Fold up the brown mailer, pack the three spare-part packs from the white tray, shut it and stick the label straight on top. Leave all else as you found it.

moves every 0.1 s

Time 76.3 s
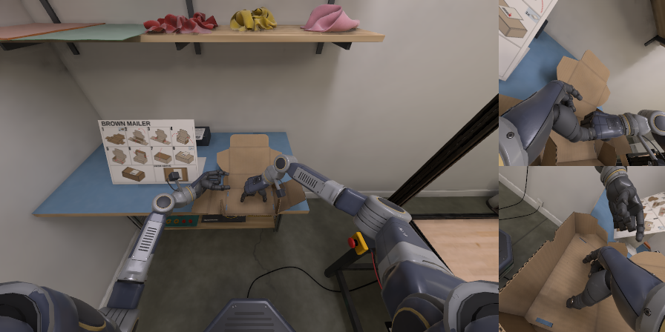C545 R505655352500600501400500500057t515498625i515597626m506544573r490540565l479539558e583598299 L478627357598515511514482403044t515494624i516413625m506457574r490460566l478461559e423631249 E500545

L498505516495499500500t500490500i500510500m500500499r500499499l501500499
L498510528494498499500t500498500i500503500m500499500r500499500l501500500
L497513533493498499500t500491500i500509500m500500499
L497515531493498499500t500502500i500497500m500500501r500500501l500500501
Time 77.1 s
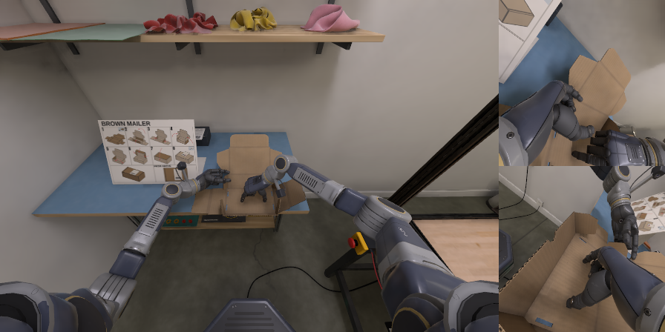C545 R505655352500600501400500500057t515498625i515597626m506544573r490540565l479539558e583598299 L478638371598515511515466407038t515489625i516417625m506457575r490460566l479461560e416626264 E500545

L511503487501506500500
L504502484503506501500
L500501482503506501500
L500500480503506500500i499500500
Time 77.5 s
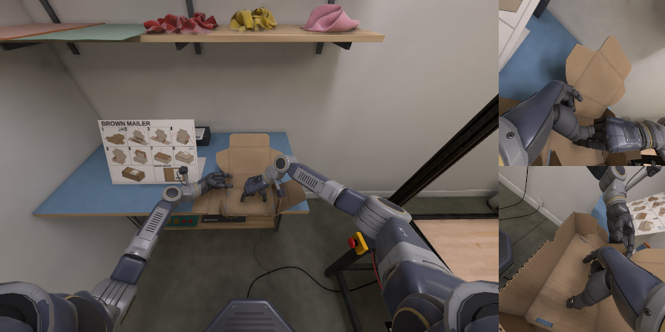C545 R505655352500600501400500500057t515498625i515597626m506544573r490540565l479539558e583598299 L480639364599515503507470405038t515490625i516416625m506457575r490460566l479461560e418627260 E500545

L500502481502505500500
L501505482501504500500
L501507483501503500500i499501500
R504510498 L501507485500503500500
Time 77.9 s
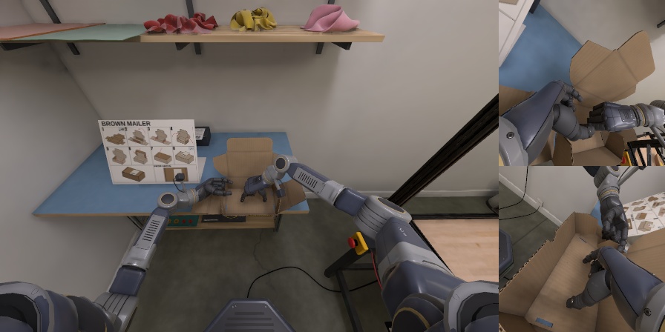C545 R505655352500600501400500500057t515498625i515597626m506544573r490540565l479539558e583598299 L480639356599515498502473404038t515490624i516417626m506457575r490460566l479461560e421630254 E500545

R504499499 L501505491i498500500
R503487499
R501485499 Li498498499
Rt500498500i500501500m500500502r500500501l500500501
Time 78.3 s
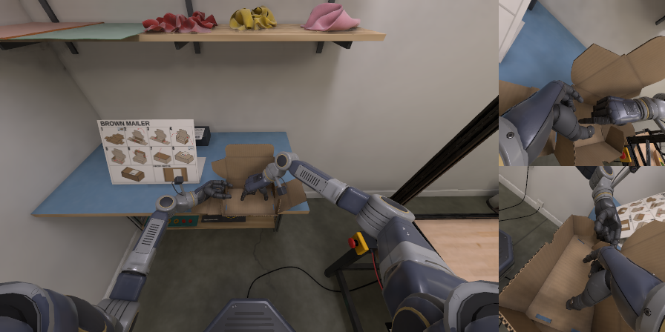C545 R506652351500600500400500500060t515496625i515599625m506544573r490540565l479539558e584596298 L480640353599515496500473404037t515490624i516420626m506457575r490460566l479461560e421630251 E500545

Li498495499
R500499499 Li497495500
R500498500t500502500i500497500
R502485499501500500500t500511500i500489500
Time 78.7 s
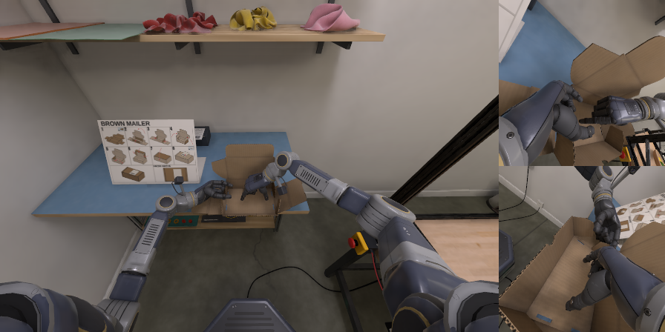C545 R506651351500600500400500500062t515494625i515599626m506544574r490540566l479539559e584596299 L480640353599515496500473404038t515490625i515417626m506457575r490460566l479461560e422631251 E500545

R504469498502500500500t500511500i500489500e511486502 Li498496499
R514467493506500500500t500510500i500490500e523487494
R526476488510500500500t500510500i500489500e533495480
R535484485513500501500t500510500i500489500e537502470
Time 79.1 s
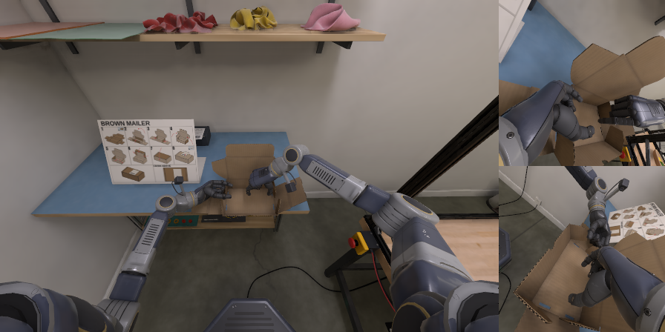C545 R512639349500600509400500500041t515508625i515584626m506544574r490540566l479539559e594592295 L480640353599515496500473404038t515490625i515418625m506457575r490460566l479461560e422631251 E500545

R537489484514500501500t500509500i500489500
R537491484515500500500t500509500i500488500 L500503500499500500500i498496500
R535492485514500500500t500508500i500488500
R523494490509499500500t500509500i500493500 Li498496500
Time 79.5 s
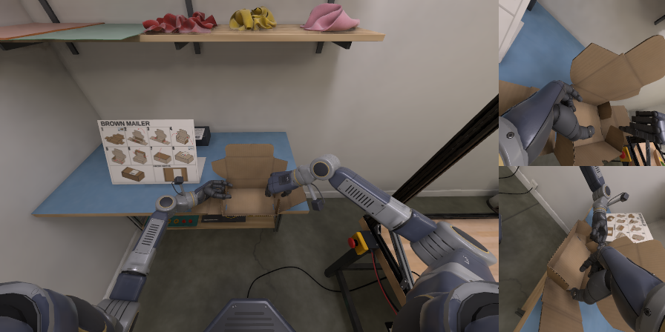C545 R528634343500595532400499500022t515519625i515569626m506544574r490540566l479539559e608596277 L480640353599515496500474404039t515490624i515416625m506457575r490460566l479461560e421631252 E500545

R508498495t500502499i500495499
R500500499500500499500t501515496i502484495m500500498r500500498l500500499
Rt500505500i500499500m500500499r499500500l500500501
Rt500502501m500500501r500500501l500500501
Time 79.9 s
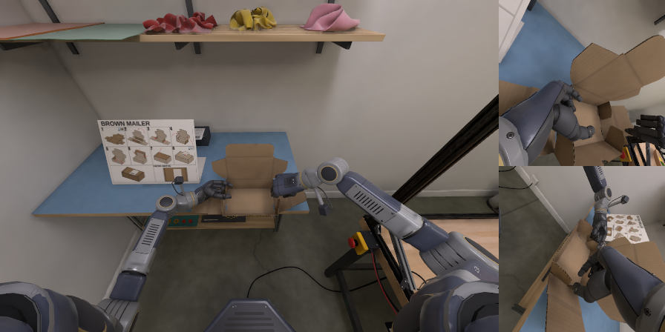C545 R530634342500594534400500500005t516531623i516557623m506544573r490540565l479539559e609596274 L480640353599515496500474404039t515490624i515417626m506457575r490460566l479461560e421631252 E500545

R500500500t500502500i500501500m500500501r500500501l500499500 Li498497499
Rt500499500i500503500l500499500
R500504500
R500514500i499504501e499504497
